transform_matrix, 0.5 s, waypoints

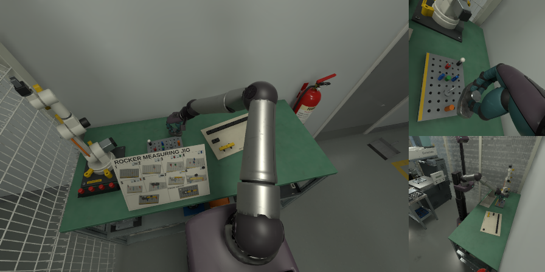R 650 178 175, 8 2 -100, 44 89 6, 16, tips 15 32 124, 24 62 125, 6 64 125, -10 43 56, -22 41 51. Base. Head -11 53. Camera 17 139 927, 59 -12 -80, -20 -98 0
matrix: -0.892 0.444 0.078 0.650 0.447 0.894 0.024 0.178 -0.059 0.056 -0.997 0.175; gripper: 0.016; thumb: 0.015 0.032 0.124; index: 0.024 0.062 0.125; middle: 0.006 0.064 0.125; ring: -0.010 0.043 0.056; little: -0.022 0.041 0.051
base: 0.000 0.000 0.000
head: -0.200 0.920

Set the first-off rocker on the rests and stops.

matrix: -0.994 0.083 0.077 0.646 0.088 0.994 0.065 0.240 -0.071 0.071 -0.995 0.171; gripper: 0.001; thumb: 0.018 0.054 0.116; index: 0.022 0.053 0.122; middle: 0.006 0.053 0.120; little: -0.021 0.041 0.051
